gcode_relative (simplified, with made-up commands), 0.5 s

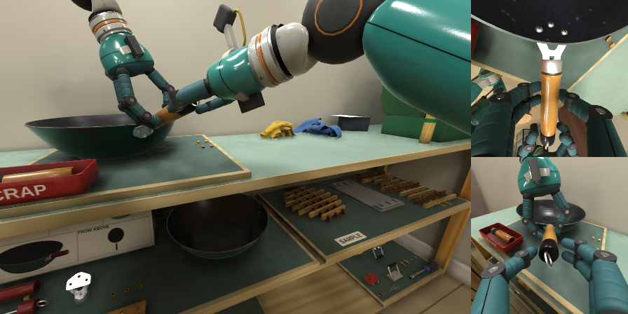R 434 268 932, 15 93 -33, 99 -12 11, 37, tips 0 -27 145, 12 27 146, -12 27 147. L 447 356 908, 20 -36 -91, 96 -9 24, 21, tips 0 20 145, 12 -18 146, -12 -18 146. Base. Camera 177 43 942, 85 44 -30, 46 -89 0

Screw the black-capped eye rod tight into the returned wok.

T1 G91 G1 X0.8 Y-2.1 Z-1.1 A-26.1 B-51.1 C33.7 S37.1
T2 G91 G1 X0.0 Y0.0 Z0.0 A0.0 B0.0 C0.0 S6.1
